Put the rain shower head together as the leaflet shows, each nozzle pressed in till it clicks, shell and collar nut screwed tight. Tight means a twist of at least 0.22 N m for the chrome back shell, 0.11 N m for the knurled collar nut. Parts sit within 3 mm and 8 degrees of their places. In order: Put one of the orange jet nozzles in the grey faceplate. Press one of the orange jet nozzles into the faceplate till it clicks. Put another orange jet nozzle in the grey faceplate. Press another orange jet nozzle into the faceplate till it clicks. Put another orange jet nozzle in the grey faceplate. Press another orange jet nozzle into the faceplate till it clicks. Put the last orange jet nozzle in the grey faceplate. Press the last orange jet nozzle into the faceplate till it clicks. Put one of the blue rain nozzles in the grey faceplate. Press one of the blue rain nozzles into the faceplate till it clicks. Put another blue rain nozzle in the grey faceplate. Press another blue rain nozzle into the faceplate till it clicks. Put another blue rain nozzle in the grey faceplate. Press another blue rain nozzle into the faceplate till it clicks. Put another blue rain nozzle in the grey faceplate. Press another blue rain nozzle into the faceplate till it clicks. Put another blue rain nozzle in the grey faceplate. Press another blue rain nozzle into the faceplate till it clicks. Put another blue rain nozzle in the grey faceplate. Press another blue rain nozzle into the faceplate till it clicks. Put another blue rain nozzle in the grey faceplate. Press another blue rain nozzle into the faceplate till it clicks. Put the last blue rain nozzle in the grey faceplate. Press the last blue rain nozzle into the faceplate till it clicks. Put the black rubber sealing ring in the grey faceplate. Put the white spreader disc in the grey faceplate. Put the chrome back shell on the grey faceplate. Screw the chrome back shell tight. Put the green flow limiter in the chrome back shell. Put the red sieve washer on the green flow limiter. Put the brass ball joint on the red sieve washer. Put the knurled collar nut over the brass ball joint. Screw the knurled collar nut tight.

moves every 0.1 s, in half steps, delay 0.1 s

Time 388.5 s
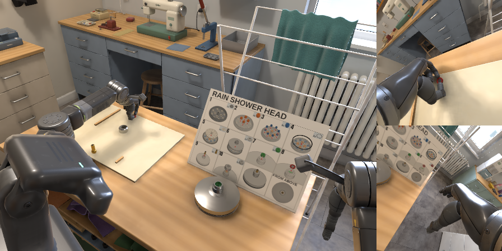C535 R586623339500600500555500584096t515488623i521606624m504606625r487607622l472604602e566623258 L445684518500600500479500402006t518469607i518439608m506456567r490460559l479460554e401637426

L501448496500504498500
L505428489500512500500m500499499r500499499l500499499
L514416479500518500500
L533416453500520500500
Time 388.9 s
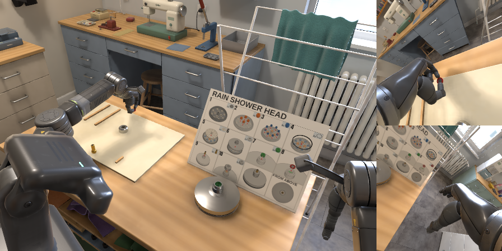C535 R586623339500600500555500584096t515488623i521606624m504606625r487607622l472604602e566623258 L447671517500600500472500404006t518469607i518439608m506456565r490459558l478459552e399633426

L554424427500522500500
L571450405500522500500e467484494
L578478394500520500500
L584496387498520500500
